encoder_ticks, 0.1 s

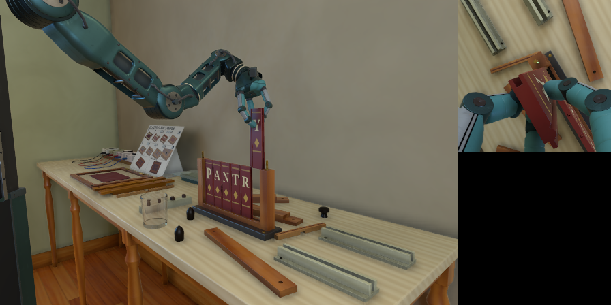R joints -47 48 79 -61 -102 -141, 531 272 331, 19 -34 -92, -88 35 -31, 4, tips 0 -6 150, 16 9 152, -5 3 151. Torso joints 826. Base. Camera 431 -654 364, 1 99 -13, 100 -2 -2
1509,2597,2941,1359,890,438,4,0,-6,150,16,9,152,-5,3,151,826,0,0,2048

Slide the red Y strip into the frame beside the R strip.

1509,2591,2935,1362,897,449,35,0,19,132,-22,-13,120,28,-16,117,826,0,0,2048
